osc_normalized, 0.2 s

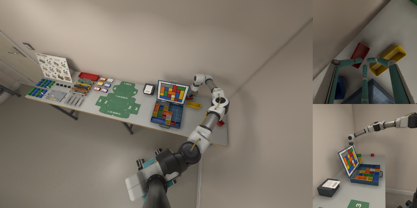R 499 -674 930, 0 0 -100, -92 39 0, 17, tips 0 -15 199, 13 8 199, -13 8 200. Base. Head -25 60. Camera 37 -42 1980, 45 -21 -87, -43 -90 -1

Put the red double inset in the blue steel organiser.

[0.000, 0.001, -0.054, 0.000, 0.000, 0.000, 0.80, 0.000, 0.000, 0.000, 0.000, 0.000, 0.000, 0.000, 0.000, 0.000, 0.000, 0.000, 0.000, 0.000, 0.000]
